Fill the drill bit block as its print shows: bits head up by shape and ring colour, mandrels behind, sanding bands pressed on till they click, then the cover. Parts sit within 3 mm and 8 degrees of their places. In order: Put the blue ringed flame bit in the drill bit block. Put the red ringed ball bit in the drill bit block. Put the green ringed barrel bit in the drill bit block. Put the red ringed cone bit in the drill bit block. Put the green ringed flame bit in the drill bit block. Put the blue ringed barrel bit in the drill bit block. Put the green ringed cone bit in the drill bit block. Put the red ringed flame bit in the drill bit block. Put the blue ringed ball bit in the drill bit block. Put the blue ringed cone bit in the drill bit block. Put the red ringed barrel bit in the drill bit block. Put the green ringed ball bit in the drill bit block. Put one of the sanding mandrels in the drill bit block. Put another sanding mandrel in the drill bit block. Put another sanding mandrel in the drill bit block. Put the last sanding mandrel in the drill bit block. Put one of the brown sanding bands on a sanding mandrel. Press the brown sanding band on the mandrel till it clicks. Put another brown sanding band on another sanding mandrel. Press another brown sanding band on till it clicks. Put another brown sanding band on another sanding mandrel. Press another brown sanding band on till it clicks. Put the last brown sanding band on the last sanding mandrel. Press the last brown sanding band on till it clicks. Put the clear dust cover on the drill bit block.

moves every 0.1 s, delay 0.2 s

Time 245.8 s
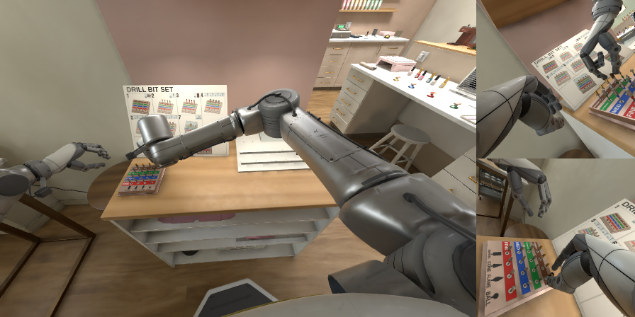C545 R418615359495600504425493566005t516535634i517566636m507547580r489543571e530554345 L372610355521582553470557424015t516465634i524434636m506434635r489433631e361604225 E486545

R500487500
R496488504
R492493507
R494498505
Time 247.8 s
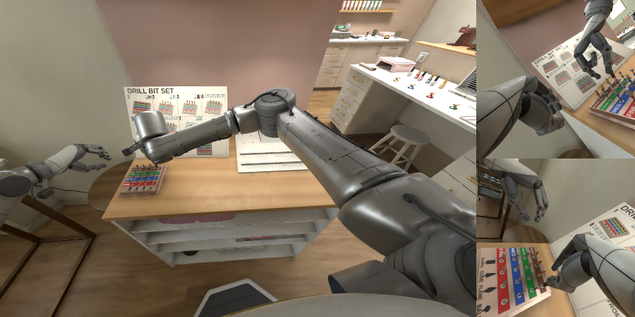C545 R416613361495600504425493566007t515532636i517565636m507547580r489543571e527553344 L372612355521582553470557424015t516465634i524434636m506434635r489433631e361604225 E486545

hold
R502498500
R507492500500499500500t500499500i499502500
R515486501500498500500
R531487503500496500500
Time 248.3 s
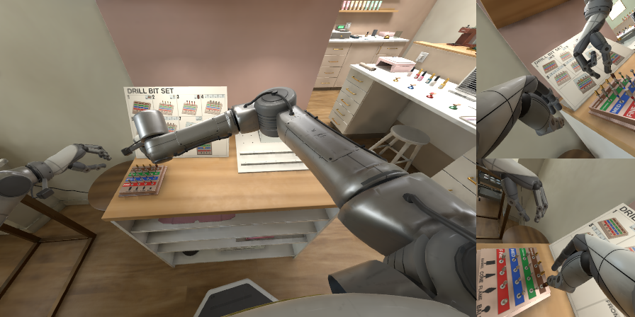C545 R416613361495600504425493566004t516535635i517565636m507547580r489543571e528553344 L372612355521582553470557424015t516465634i524434636m506434635r489433631e361604225 E486545

R546493506500495500500
R555498508500494499500e552494509
R558499509499493499500e556492507
R558499508499492499500e558491503
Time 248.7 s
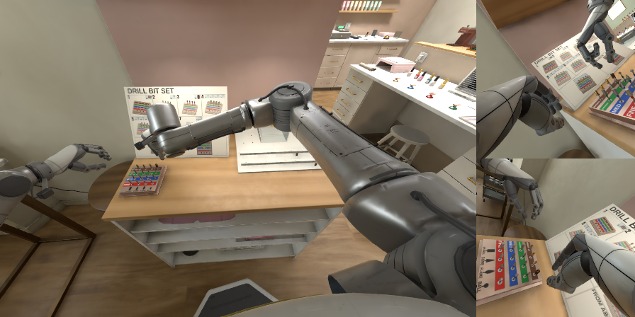C545 R430609363495600505421493561006t516534635i517566636m507548580r489543571e545550348 L372612355521582554470557424015t516465634i524434636m506434635r489433631e361605225 E486545

R559499508499491499500e557489499
R559500508499491499500 Le500500503
R559499508499491499500
R559501508499491498500
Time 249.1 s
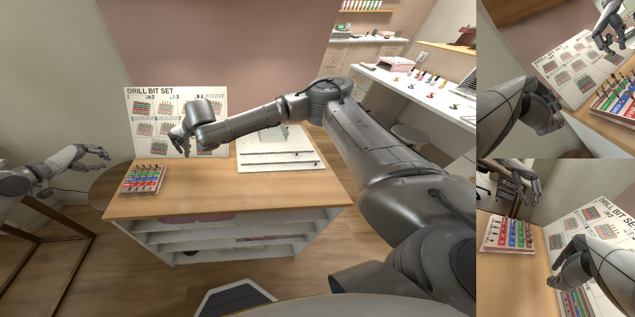C545 R453610366495600504415494552006t516534635i517566636m507548580r489543571e569547348 L372613355521582554470557424015t516465634i524434636m506434635r489433631e361605225 E486545

R559498509499491499500
R559499508499490499500e546479483
R559499508499490499500e542476481
R558498508499490499500
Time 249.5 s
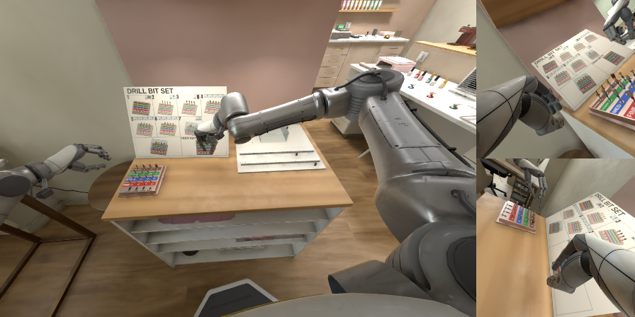C545 R477609370496600503409495540006t516534635i517566636m507548580r489543571e590540342 L372612355521582553470557424015t516465634i524434636m506434635r489433631e361604225 E486545

R558500508499490499500
R558500508499491498500
R559499509500491498500
R559498508500491499500
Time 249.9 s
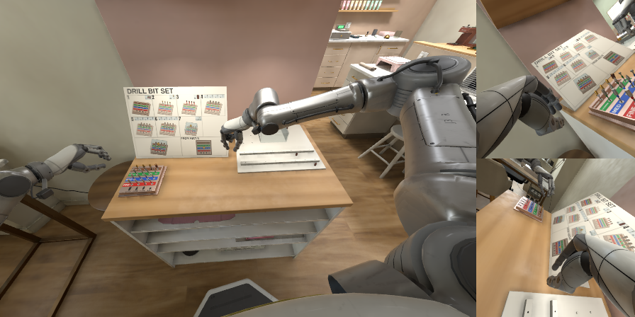C545 R500609373497600502404496527006t516534635i517566636m507548580r489543571e606533333 L371612355521582554470557424015t516465634i524434636m506434635r489433631e360604225 E486545

R559499508499490499500
R558499508499491498500e523503482
R558499508499491498500e520503483
R558499509499491499500e518504484
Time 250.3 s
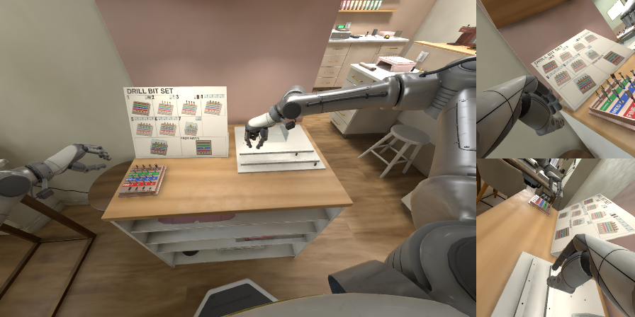C545 R524609377498600501401497514006t516534635i517566636m507548580r489543571e618532324 L371612355521582554470557424015t516465634i524434636m506434635r489433631e360604225 E486545

R559499509499491499500e515505486
R559499508499492499500e513503487
R557501508499493499500
R552509508499494499500
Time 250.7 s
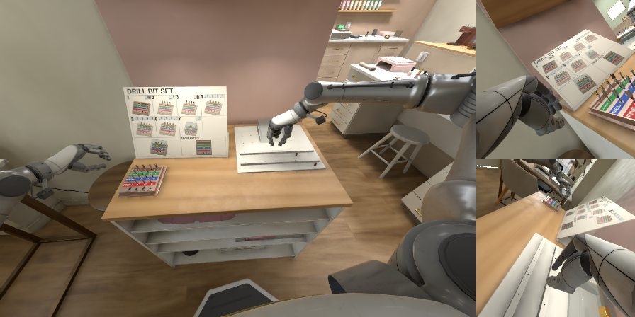C545 R547609381499600501400499502006t516534635i517566636m507548580r489543571e626533316 L371612355521582553470557424015t516465634i524434636m506434635r489433631e360604225 E486545

R543518506499495499500
R527522503500497499500
R511521501
R502513500
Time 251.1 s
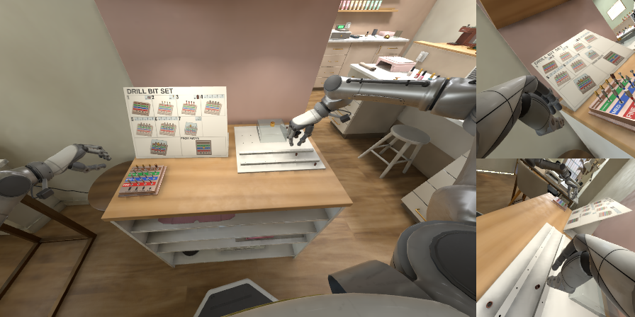C545 R567614384499600500400499494006t516534635i517566636m507548580r489543571e628537314 L371612355521582553470557424015t516465634i524434636m506434635r489433631e360604225 E486545

hold
hold
hold
hold
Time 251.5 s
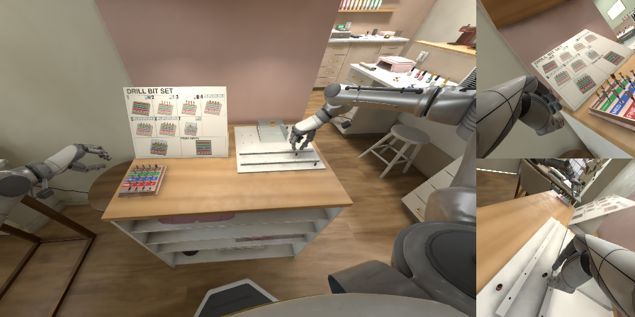C545 R568618384500600500400500494006t516534635i517566636m507548580r489543571e628539315 L371612355521582553470557424015t516465634i524434636m506434635r489433631e360604225 E486545

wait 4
R500505496
R499511493
R499514494
R500512497e497503504
R500508498
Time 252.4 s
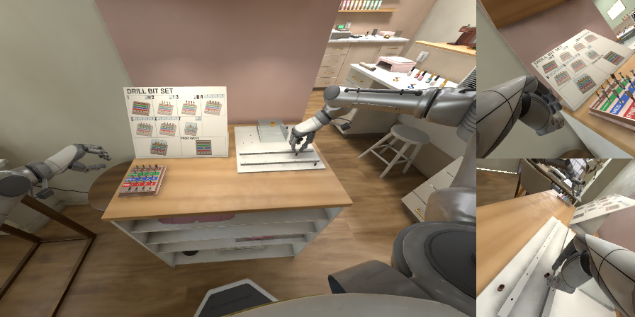C545 R568622382500600500400500494006t516534635i517566636m507548580r489543571e628540315 L371612355521582553470557424015t516465634i524434636m506434635r489433631e360604225 E486545

hold
hold
hold
Rt501505500i501495500
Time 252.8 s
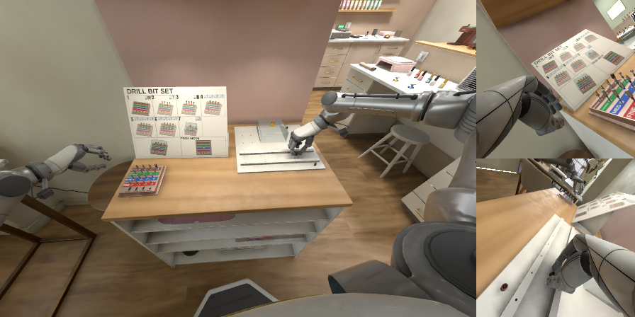C545 R568625382500600500400500494006t516534635i517566636m507548580r489543571e628540315 L371612355521582553470557424015t516465634i524434636m506434635r489433631e360604225 E486545

R500499500t501507500i501494500
Rt501507500i501493500
Rt501506500i501494500
Rt500504498i500495498
Rt501505497i501494497m500499498r500500498
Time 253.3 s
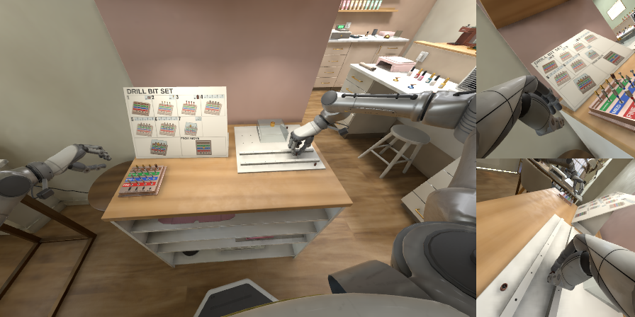C545 R568625382500600500400500494000t517540635i517561637m507548580r489543571e628540315 L371612355521582553470557424015t516465634i524434636m506434635r489433631e360604225 E486545

Rm500500496r500500497
Ri501496498r500500497
Rt500505499m500500497r500501497
hold
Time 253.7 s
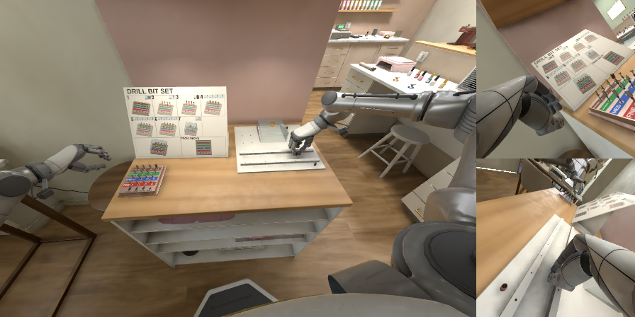C545 R568625382500600500400500494000t517540634i518560635m507547577r489543569e628540315 L371612355521582553470557424015t516465634i524434636m506434635r489433631e360604225 E486545

hold
R500489499
R499478499
R493466498
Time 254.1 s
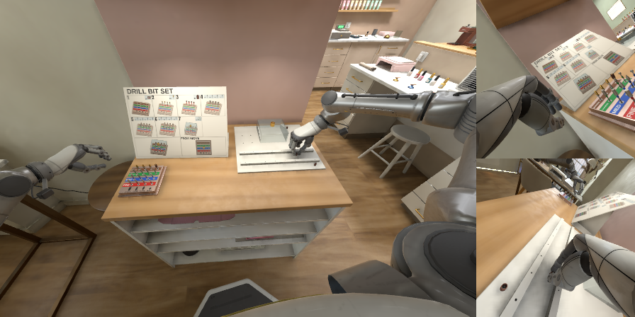C545 R568624382500600500400500494000t517540634i518561635m507547575r489544566e628540315 L371612355521582553470557424015t516465634i524434636m506434635r489433631e360604225 E486545

R483462496500501500500
R467471494500503500500
R453486492500506500500e490491509
R445496491500507501500e486494514
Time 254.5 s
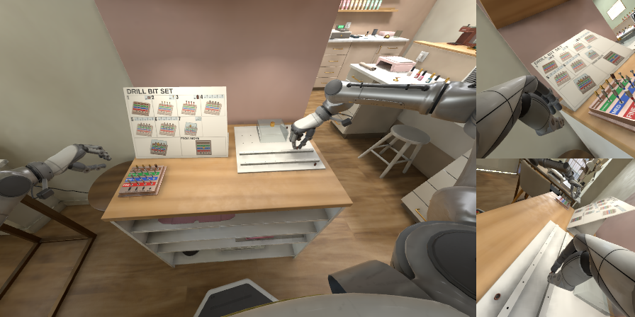C545 R563611382500600500400500495000t517540634i518561635m507547575r489544566e628535314 L371612355521582553470557424015t516465634i524434636m506434635r489433631e360604225 E486545

R444499491500507501500
R444499491500507501500
R444499490501508501500
R444499490501508502500e477495520
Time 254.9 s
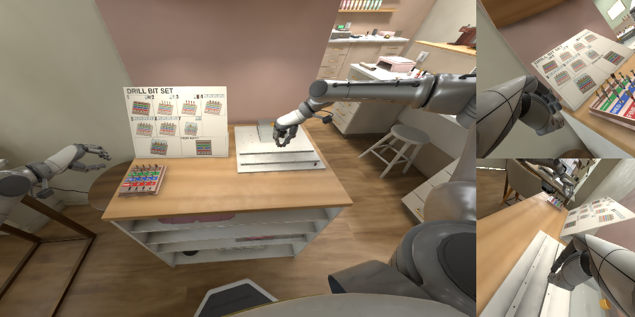C545 R541609378500600500400500504000t517540634i518561635m507547575r489544566e622533320 L371612355521582553470557424015t516465634i524434636m506434635r489433631e360604225 E486545

R444500490501509502500
R445500491501509501500
R445500490501509501500
R445500490501509502500
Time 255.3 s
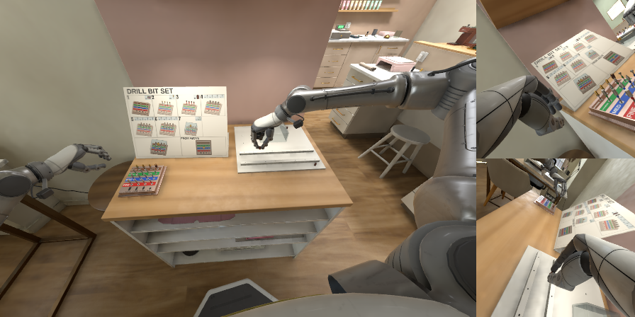C545 R518609375499600500401499517000t517540634i518561635m507547575r489544566e612531328 L371612355521582553470557424015t516465634i524434636m506434635r489433631e360604225 E486545

R444499490501509502500
R445500491501509502500
R445500491501509502500e461518522
R445500491501510502500e457519521
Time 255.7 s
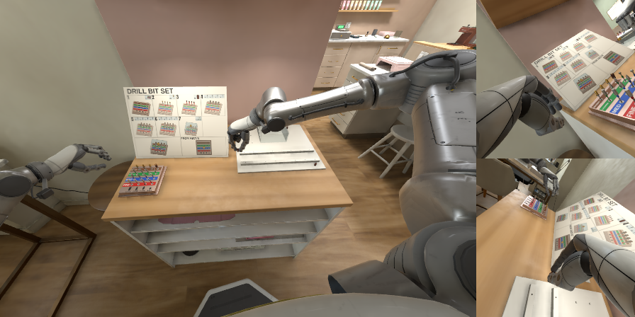C545 R495609371498600501404498529000t517540634i518561635m507547575r489544566e598534337 L371612355521582553470557424015t516465634i524434636m506434635r489433631e360604225 E486545

R444499491501510502500
R445500491501509501500
R445501492501509501500
R445500492501509501500
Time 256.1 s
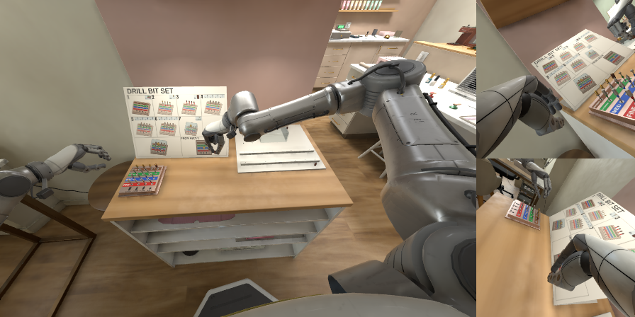C545 R472609367497600502409496541000t517540634i518561635m507547575r489544566e581541345 L372612355521582553470557424015t516465634i524434636m506434635r489433631e361604225 E486545

R445500491501509502500e445514508
R446499491502509502500
R446499491502508501500
R445499492501508501500
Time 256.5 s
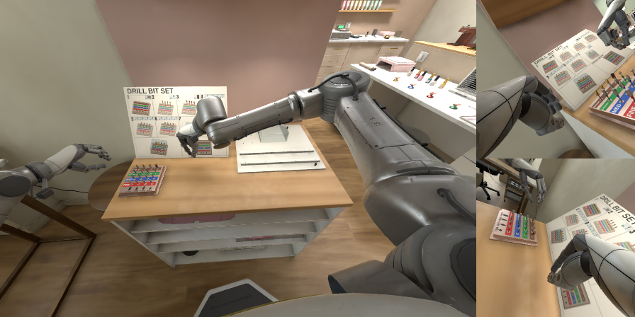C545 R449609364496600502415495552000t517540634i518561635m507547575r489544566e559546348 L372612355521582553470557424015t516465634i524434636m506434635r489433631e361604225 E486545

R445500492501508501500e440508495
R448500492501507501500e443505491
R453501492501506501500
R466505494501505501500
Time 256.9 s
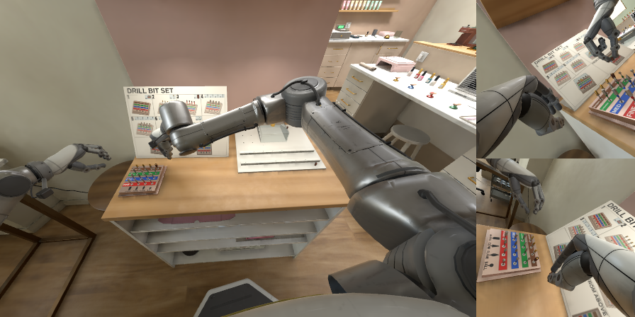C545 R426609361496600504421494561000t517540634i518561635m507547575r489544566e535548346 L372612355521582553470557424015t516465634i524434636m506434635r489433631e361604225 E486545

R479509496
R492507499
hold
hold
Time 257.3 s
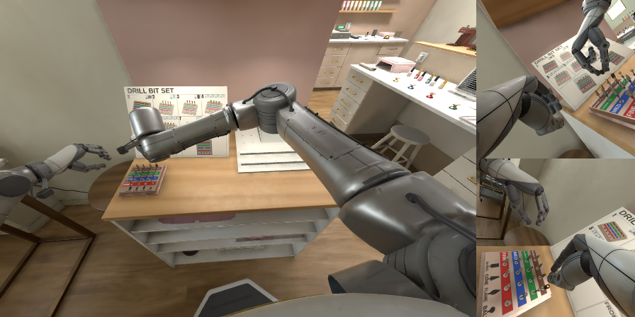C545 R413612359495600504424494565000t517540634i518561635m507547575r489544566e525551343 L372612355521582553470557424015t516465634i524434636m506434635r489433631e361604225 E486545

hold
hold
hold
hold
hold
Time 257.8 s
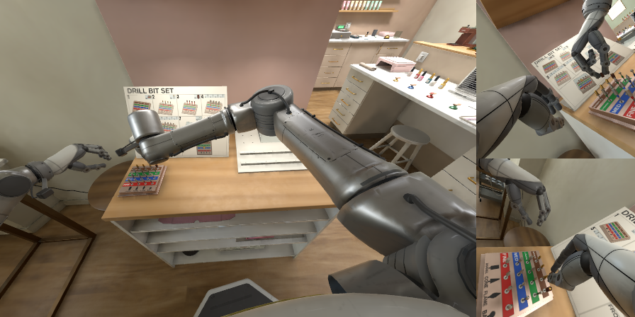C545 R413612359495600505425493565000t517540634i518561635m507547575r489544566e525552343 L372612355521582553470557424015t516465634i524434636m506434635r489433631e361604225 E486545

hold
R501501498
R500502496
R500502496
R501501498
R501502499
R501504499
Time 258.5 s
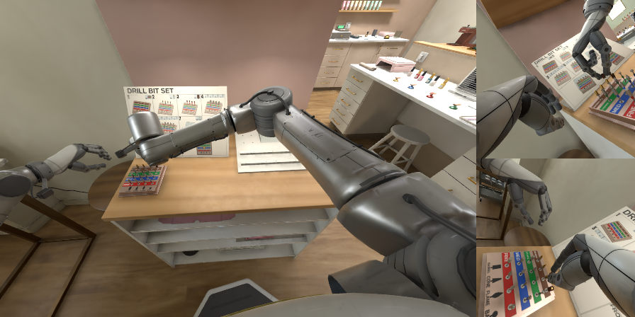C545 R413613358495600505425493565000t517540634i518561635m507547575r489544566e524553343 L372612355521582553470557424015t516465634i524434636m506434635r489433631e361604225 E486545

R501505499
R501504499
R501504498
R501503498
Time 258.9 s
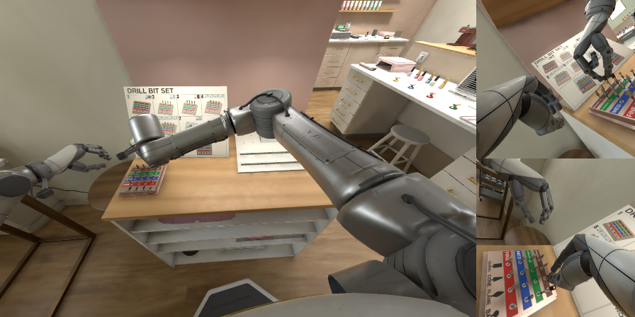C545 R413615358495600505425493565000t517540634i518561635m507547575r489544566e524554343 L372612355521582553470557424015t516465634i524434636m506434635r489433631e361604225 E486545

R501502499
hold
hold
hold
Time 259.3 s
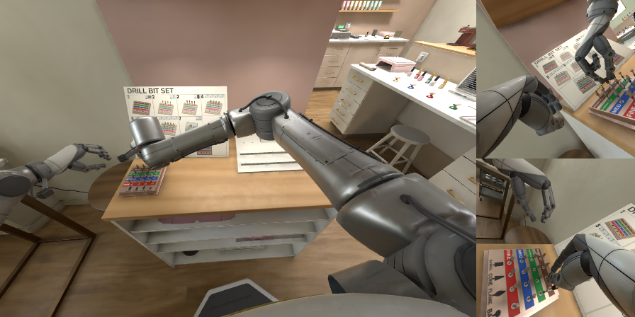C545 R413616358495600505425493565000t517540634i518561635m507547575r489544566e524555343 L372612355521582553470557424015t516465634i524434636m506434635r489433631e361604225 E486545

Rt500503499i500498499m500500499
Rt500499500i500499500m500500501
Ri500501500m500500501
Rm500500501
